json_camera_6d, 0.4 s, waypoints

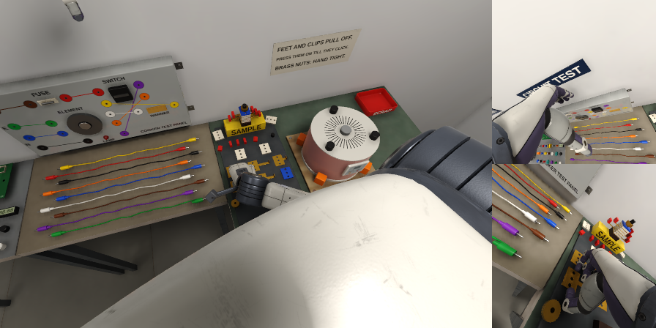R -27 74 799, -1 50 87, -26 -84 48, 23, tips 17 20 107, 18 72 108, 6 44 67, -10 40 59, -21 40 54. L -292 -273 386, 0 50 87, 56 72 -41, 96, tips 15 12 123, 21 -106 124, 4 -106 125, -13 -107 122, -28 -104 102. Base. Head -34 60. Camera 1521, 0 -50 -87
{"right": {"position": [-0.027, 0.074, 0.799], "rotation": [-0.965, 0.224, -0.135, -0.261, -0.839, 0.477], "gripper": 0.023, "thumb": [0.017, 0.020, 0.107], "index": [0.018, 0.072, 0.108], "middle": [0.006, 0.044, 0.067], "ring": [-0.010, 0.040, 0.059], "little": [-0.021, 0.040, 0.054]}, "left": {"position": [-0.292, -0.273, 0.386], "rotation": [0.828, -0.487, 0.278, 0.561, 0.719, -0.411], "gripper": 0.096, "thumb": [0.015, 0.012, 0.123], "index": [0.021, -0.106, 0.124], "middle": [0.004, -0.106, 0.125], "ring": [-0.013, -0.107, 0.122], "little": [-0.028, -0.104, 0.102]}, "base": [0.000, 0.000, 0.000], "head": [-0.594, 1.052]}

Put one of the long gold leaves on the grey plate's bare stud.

{"right": {"position": [0.006, 0.056, 0.739], "rotation": [-0.964, 0.230, -0.133, -0.266, -0.838, 0.477], "gripper": 0.008, "thumb": [0.017, 0.035, 0.102], "index": [0.019, 0.057, 0.102], "middle": [0.006, 0.044, 0.063], "ring": [-0.010, 0.041, 0.057], "little": [-0.021, 0.041, 0.052]}, "left": {"position": [-0.292, -0.273, 0.386], "rotation": [0.828, -0.487, 0.278, 0.561, 0.719, -0.411], "gripper": 0.096, "thumb": [0.015, 0.012, 0.123], "index": [0.021, -0.106, 0.124], "middle": [0.004, -0.106, 0.125], "ring": [-0.013, -0.107, 0.122], "little": [-0.028, -0.104, 0.102]}, "base": [0.000, 0.000, 0.000], "head": [-0.596, 1.050]}
